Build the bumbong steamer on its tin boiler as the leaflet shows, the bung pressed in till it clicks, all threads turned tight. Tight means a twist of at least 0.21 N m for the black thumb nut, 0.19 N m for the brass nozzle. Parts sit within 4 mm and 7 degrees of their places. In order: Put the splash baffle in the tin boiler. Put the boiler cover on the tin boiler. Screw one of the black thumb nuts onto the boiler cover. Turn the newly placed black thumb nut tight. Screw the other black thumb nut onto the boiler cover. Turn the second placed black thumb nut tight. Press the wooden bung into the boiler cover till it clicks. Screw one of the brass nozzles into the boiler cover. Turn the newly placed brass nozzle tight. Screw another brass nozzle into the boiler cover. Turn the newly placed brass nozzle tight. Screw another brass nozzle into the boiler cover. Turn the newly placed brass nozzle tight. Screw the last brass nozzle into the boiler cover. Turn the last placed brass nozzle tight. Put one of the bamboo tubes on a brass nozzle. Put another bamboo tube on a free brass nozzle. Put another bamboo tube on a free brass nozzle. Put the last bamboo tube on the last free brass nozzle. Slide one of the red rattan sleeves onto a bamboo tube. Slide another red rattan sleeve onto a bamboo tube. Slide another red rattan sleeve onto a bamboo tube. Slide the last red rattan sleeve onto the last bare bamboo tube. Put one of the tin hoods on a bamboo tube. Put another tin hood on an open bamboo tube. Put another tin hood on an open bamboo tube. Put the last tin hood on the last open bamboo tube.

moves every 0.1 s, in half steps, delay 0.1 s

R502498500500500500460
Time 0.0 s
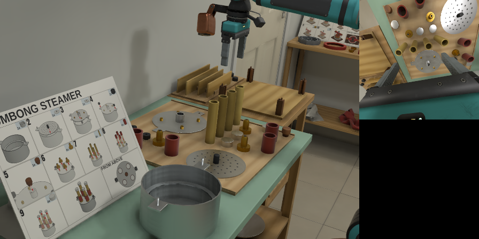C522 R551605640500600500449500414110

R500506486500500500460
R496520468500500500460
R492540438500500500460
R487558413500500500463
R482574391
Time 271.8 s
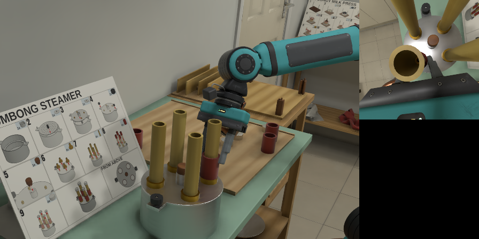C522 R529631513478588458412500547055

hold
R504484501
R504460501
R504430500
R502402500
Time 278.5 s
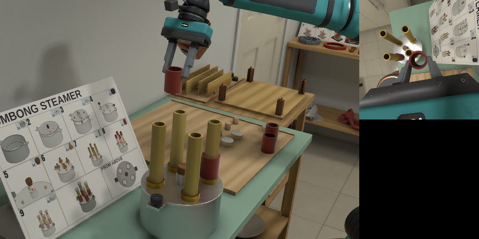C522 R506588532479589459411500545040

R521534459
R510532481
R505520495
hold
R504500501
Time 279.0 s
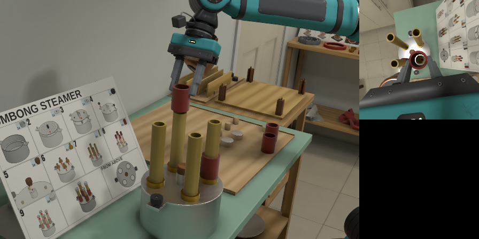C522 R509594524479588458410500545040

hold
hold
hold
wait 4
R502500502
R502502502
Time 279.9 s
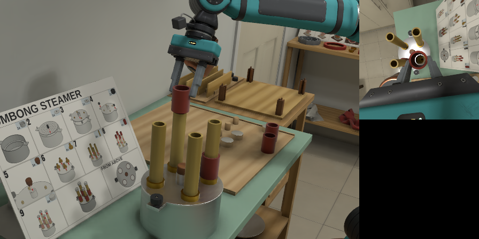C522 R509595525479588458410500545040

R502504502
R504506501
R504506501
R504506501
R502502500
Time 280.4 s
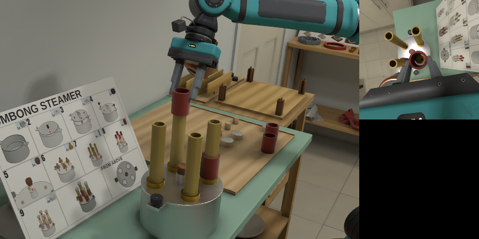C522 R510597525479588458410500545040

hold
hold
hold
R504518501
R504544501
R502578502
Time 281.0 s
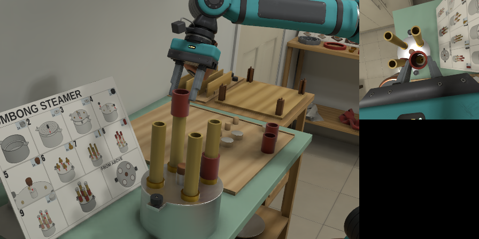C522 R509598525479588458410500545040

R502598502
R502606502
R504602501
R504586501
R504572501
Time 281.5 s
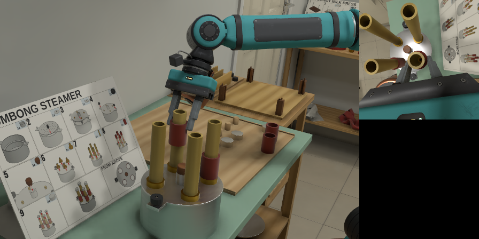C522 R509620525479588458410500544040

R504550500
R502536500
R502520500
R502510502
hold
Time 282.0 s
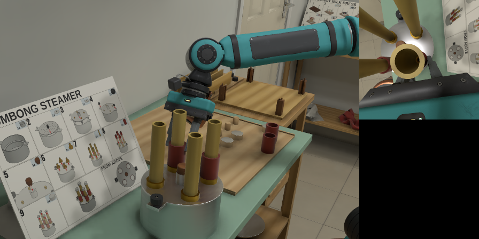C522 R509631525479588458410500545040

hold
hold
R502500502500500500517
hold
hold
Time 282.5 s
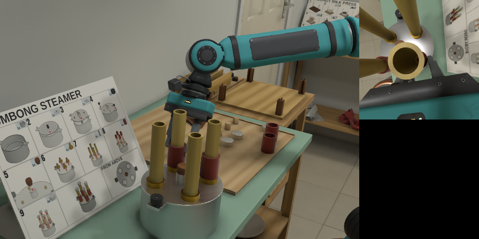C522 R509631525479588458410500545057

hold
R504492500
R504472500
R502444500
R502412502
R502392502
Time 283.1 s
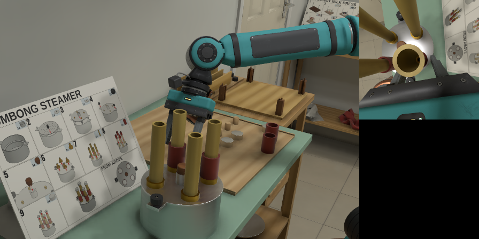C522 R509625525479588458411500545057

R502390500
R504400501
R511426511500498500500
R523448525500494500500
R547480551500490500500
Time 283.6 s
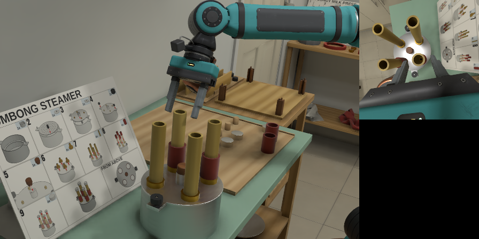C522 R510605526479588458410500544057

R568504574500484500500
R587528598500478500500
R597542611500474500500
R601552616500470500500
R605556616500466500500
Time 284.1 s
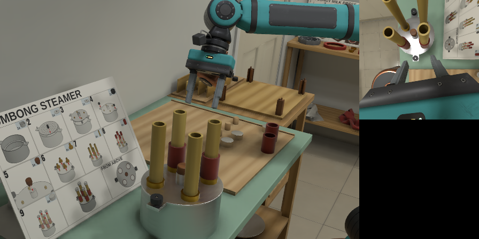C522 R526609544485588455405500531057

R605556616502462500500
R605556618502462500500
R603554618502462500500
R604556620502462498500
R605556618502462498500
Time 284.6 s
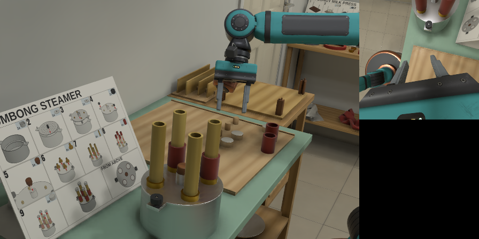C522 R549621570497588452400499503057

R606556620502462498500
R603554618502464500500
R601554616504466500500
R592556607504472500500
R582558595502478498500
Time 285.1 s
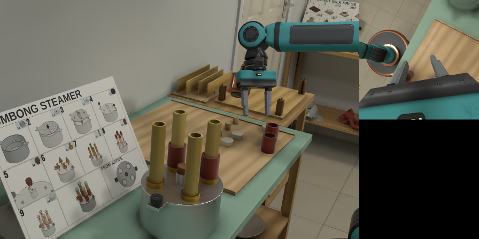C522 R571634595510588454403499476057

R564560573502484498500
R545560551502488498500
R526554527
R512542513
R504526503
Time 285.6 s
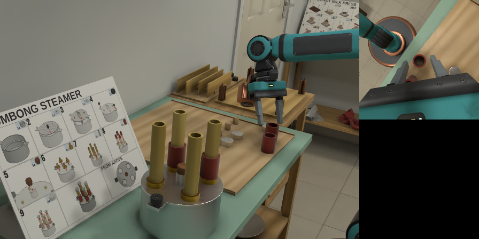C522 R583646608515588455406499467057

hold
hold
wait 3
R500498498
R500498496
hold
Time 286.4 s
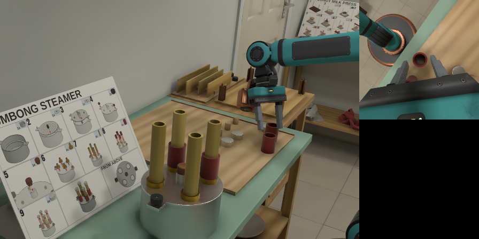C522 R583649609516588455406500467057

hold
hold
R502514498
R502528498
R502540498
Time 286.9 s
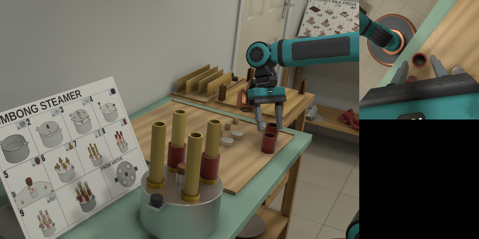C522 R583651608516588455406500467057

R500538498
R500530498
R502520498
R502510500
R502504500502500502460
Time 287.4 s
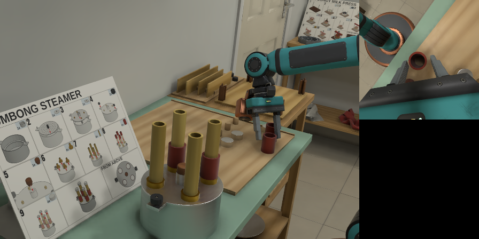C522 R583658608516588455406500467057

R502500500502500502460
R502498500500500500460
R502498500500500500490
R500494498500500500490
R497476494500500500490
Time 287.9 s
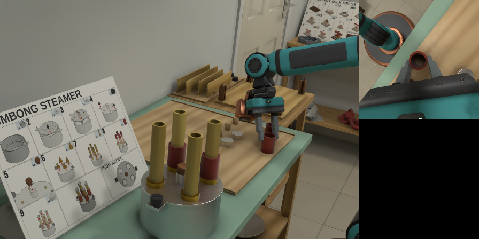C522 R583658608515588456406500467041

R492452487500498500500
R476424467
R457408445500496500500
R440402423500494500500
R428404410498492500500
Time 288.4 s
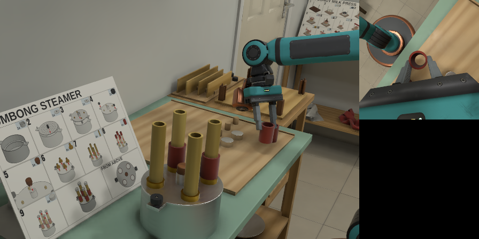C522 R576643600517589457407500464040

R423406401498492500500
R421406399498492500500
R421406399498490500500
R421406399496490500500
R421406399496490500500
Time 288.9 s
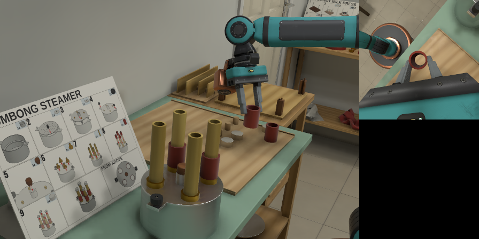C522 R558622579520589459410501457040

R421406399496490500500
R421406399498488500500
R421408399498488500500
R419412397498488500500
R418416395498490500500
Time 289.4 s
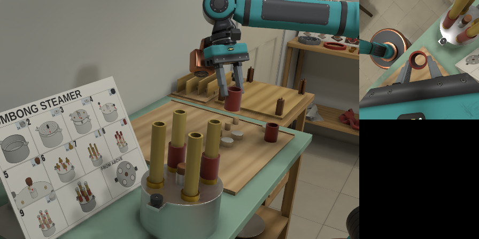C522 R540602557523589461414500450040

R414424392498490500500
R411434388498490500500
R409448384496490500500
R407462383496490499500
R406476381498492498500
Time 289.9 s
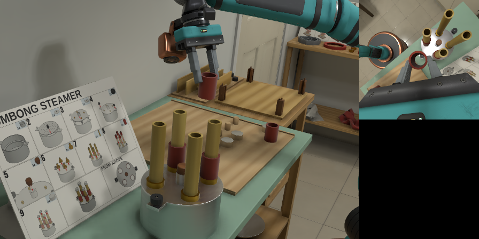C522 R520588532526589462418500443040

R405488383498492500500
R412500390498494500500
R421508403498494500500
R438520421
R452528439498498500500
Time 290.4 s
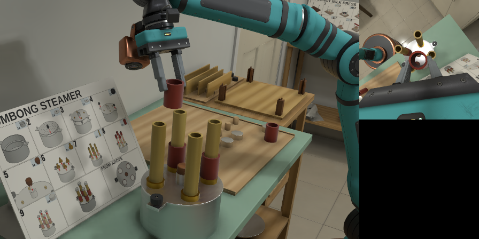C522 R501588509529589464421500438040

R473532463
R490530483
R500520496
hold
hold
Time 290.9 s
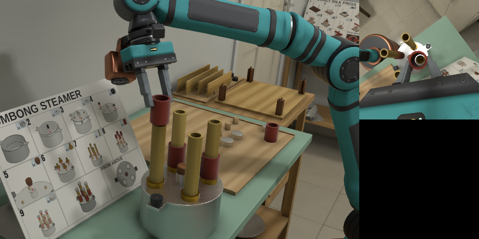C522 R497594504529588463421500438040

R502498500
hold
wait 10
R504500501500498500500
R504502501
R504504501
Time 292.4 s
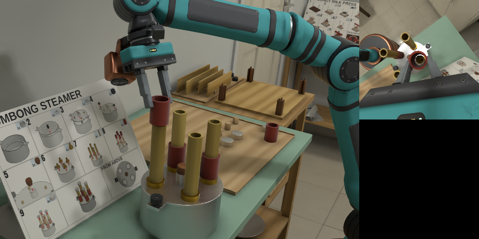C522 R497595504529588463422500438040

R502506502
R502506502
R502506502
hold
R504500501
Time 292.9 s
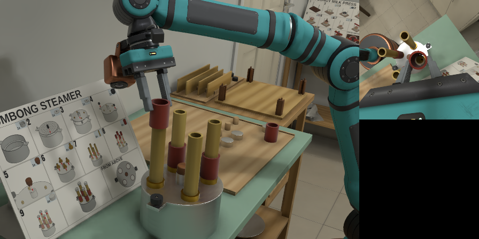C522 R497597504529588463422500438040

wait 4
R504496501
hold
hold
R504518501
R504542501
R504576501
R502596502
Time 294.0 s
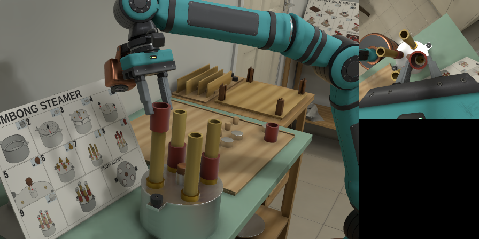C522 R497602505529588463422500437040

R502606502
R502602502
R504588501
R502570502
R502550500
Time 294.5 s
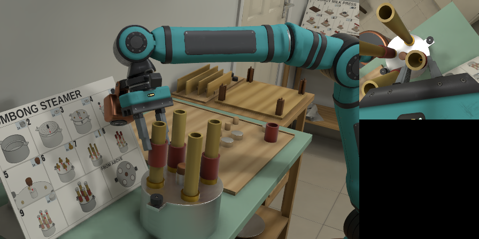C522 R498624505529588463422500438040

R502534500
R504520500
R502510502
R502502502
hold
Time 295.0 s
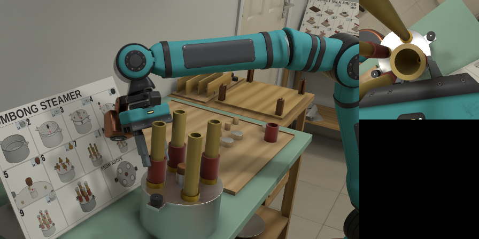C522 R497631505529588463422500438040

hold
R502498500500500500517
hold
hold
hold
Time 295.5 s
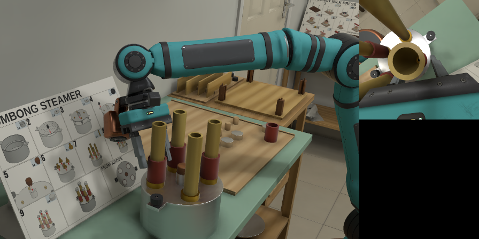C522 R497631505529588463422500438057

R504482501
R504460501
R502426502
R502396500
R502384500
R504388500
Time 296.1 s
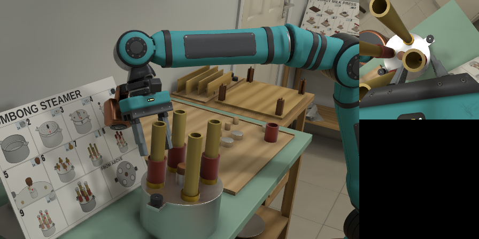C522 R497618505529588463422500438057

R509406507
R517424520
R536442546
R558458577
R578474605
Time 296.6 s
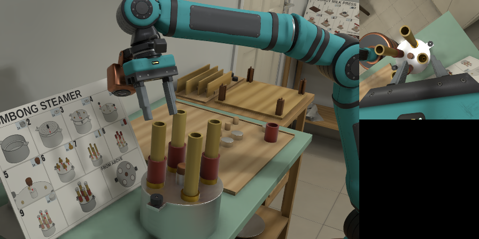C522 R501600509529588463422500438057

R590488624
R597500631
R597508633
R597518633
R595526631
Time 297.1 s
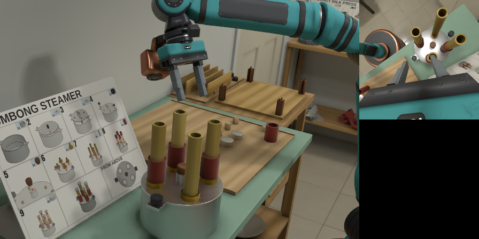C522 R520599536529588462422499438057

R595536629
R595542627
R593550628
R591554628
R591556628
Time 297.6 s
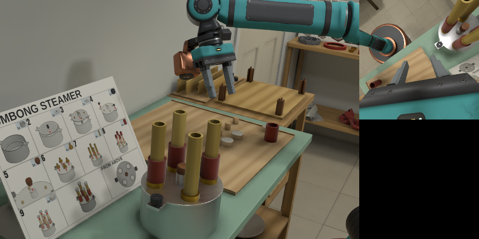C522 R541608564529588462422499438057

R590556626
R592558626
R590558624
R590558626
R590558626
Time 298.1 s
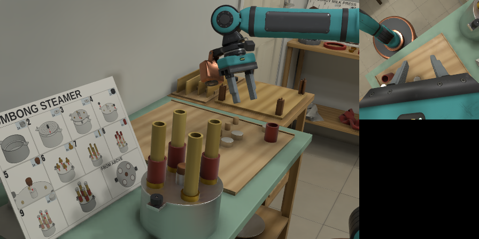C522 R561621592529588462422499438057

R590558626
R590558624
R585558618
R578558607
R564560589
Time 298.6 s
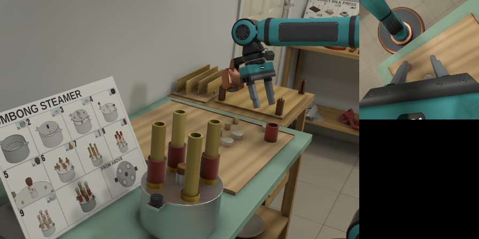C522 R581634618529588462421499438057

R547562567
R529558541
R515550520
R505534507
R502518502
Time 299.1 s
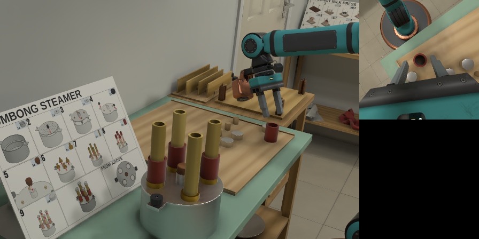C522 R589647630529588463422499438057

hold
hold
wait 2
R500498498
hold
R500498496
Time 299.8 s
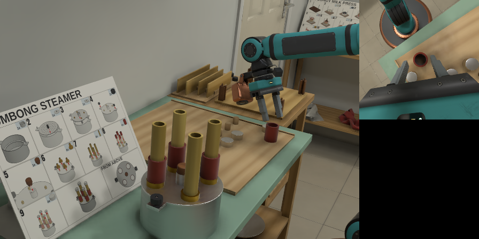C522 R589649630529588463422500438057

R500498498
hold
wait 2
R502514498
R502528498
R502540498
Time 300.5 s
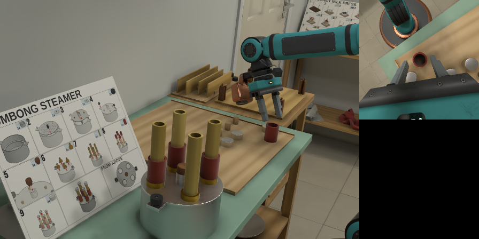C522 R588650630529588463422500438057

R502538498
R500530498
R500520500
R502510500
R502504500502500500460
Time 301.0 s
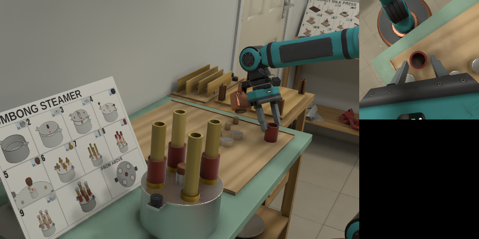C522 R588657630529588463422500438057

R502500498502500500460
R502500498500500500460
R502500498500500500490
R500496498500500500490
R499476494500496502490
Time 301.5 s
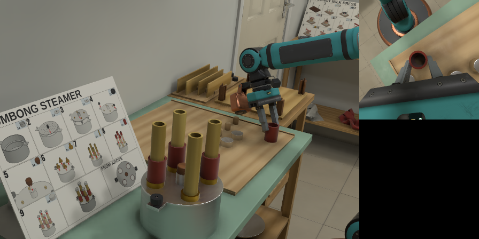C522 R588658630529588463422500438042

R494452485500490502500
R485426458502478504500
R471414429504464503500
R458410403504452503500
R450414387502442504500
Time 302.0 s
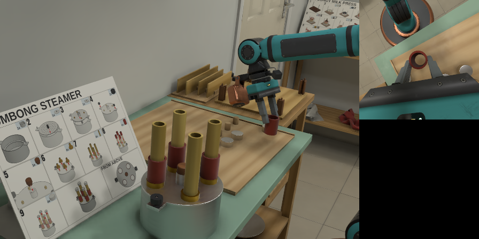C522 R585645622533590470433500426042

R447418380500434504500
R446420378501428506500
R447420380499424506500
R445420382499422504500
R443420382498418502500
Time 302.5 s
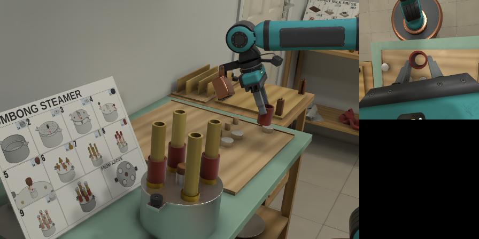C522 R573627596540591492480501402042

R443420382498414500500
R443420380498410500500
R440420378498408500500
R438418379498406500500
R436420379498406500500
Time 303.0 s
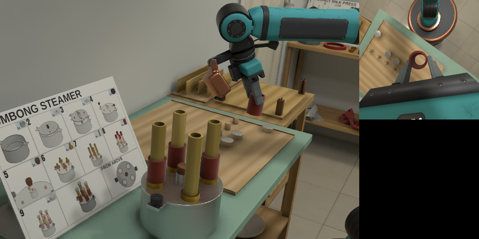C522 R559610570535592519546501411042

R436422377500408498500
R434424375500408498500
R434432371502410498500
R431440368502412500500
R429452364504416500500
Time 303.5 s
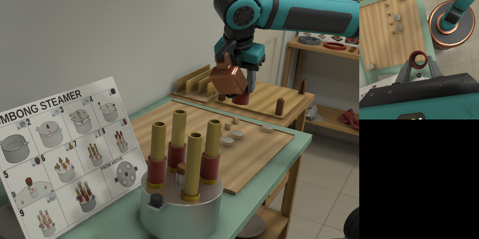C522 R544593542516591538593500462042

R428462360504420500500
R428476358504426500500
R428486356506432501500
R433496365506442501500
R438506377506452501500
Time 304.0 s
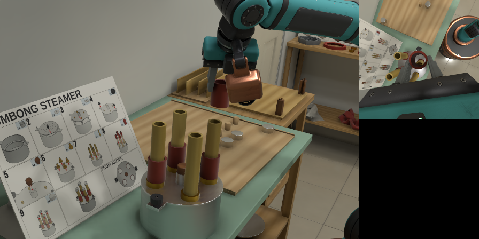C522 R528587511492590543598500519042

R449518400504462501500
R462528422502472502500
R478532452500482502500
R491532477500492502500
R499522494
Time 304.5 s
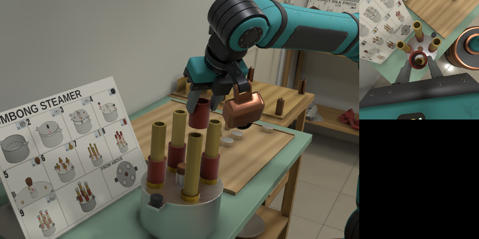C522 R518592492481588543591499541042

hold
R502500500
hold
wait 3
R504496503
hold
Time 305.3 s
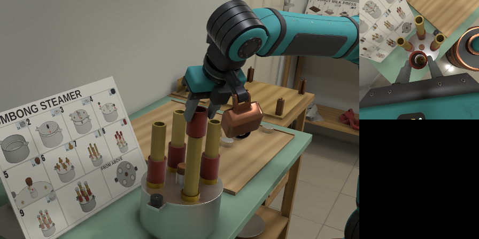C522 R518594492481588543591500542042

hold
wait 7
R504498500
R504502498
R504504498
R504506498
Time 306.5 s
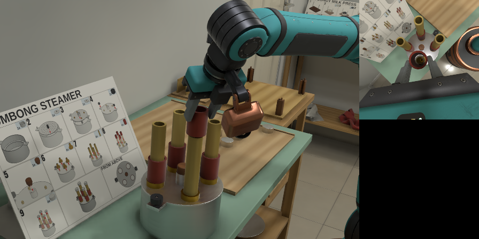C522 R518595492481588543591500542042

R504506500
R504506501
hold
R502500502
hold
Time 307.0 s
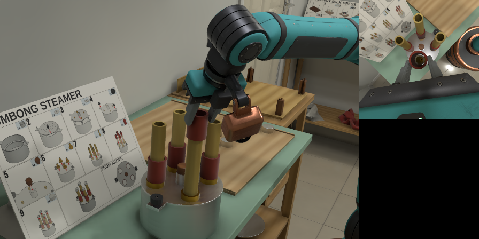C522 R518597492481588543591500542042

hold
R502518500
R504542500
R504576500
R504598501
R502606502
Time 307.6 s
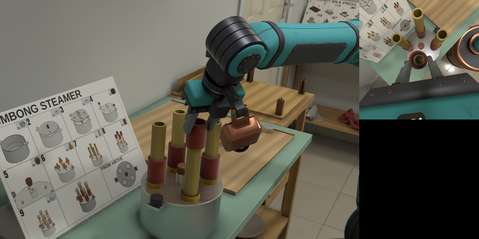C522 R518605492480588543591500542042

R502604502
R502586500
R504572500
R504550500
R504536500
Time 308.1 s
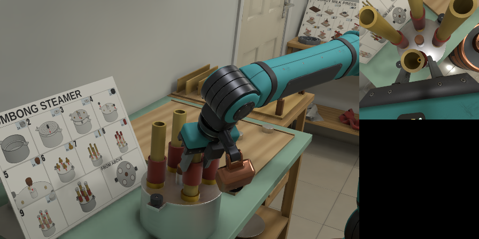C522 R518626492481588543591500542042

R502520500
R502510500
hold
hold
R502498502500500500515
